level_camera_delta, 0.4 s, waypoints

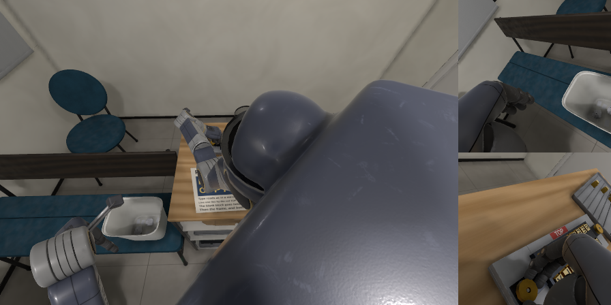R -79 735 597, -1 100 0, 91 1 41, 19, tips 10 29 123, 23 64 125, 6 62 125, -10 43 56, -22 42 51. L -352 543 109, 0 100 0, 88 0 -47, 96, tips 15 12 123, 21 -106 124, 4 -106 125, -13 -107 122, -28 -104 102. Base. Head -62 54. Camera 772, 0 81 59, 100 0 0

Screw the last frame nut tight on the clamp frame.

R499499503500528499485t511512498i499497499m500498499r500500500l501500500 L500500501500500500500 B500500500 E501500
